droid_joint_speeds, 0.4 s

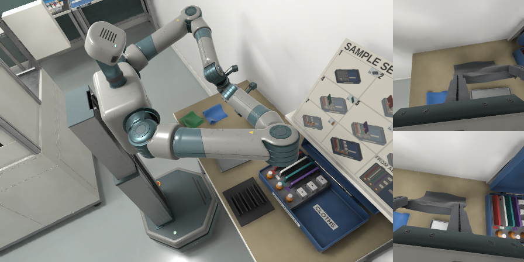R joints 97 41 -106 133 56 -80 97, 565 -169 193, 48 0 -88, 1 -100 0, 2. L joints 100 15 -108 122 62 -82 112, 563 0 194, 48 0 -88, 1 -100 0, 2. Torso joints 749. Base. Camera 135 -803 1078, 12 63 -77, 90 -40 -18

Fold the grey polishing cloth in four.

[0.14, -0.26, 0.15, -0.19, 0.44, -0.07, -0.03, 0.99, 0.17, 0.28, 0.07, 0.06, 0.33, 0.08, -0.29, 0.98, -0.002, 0.000, 0.000, 0.000]
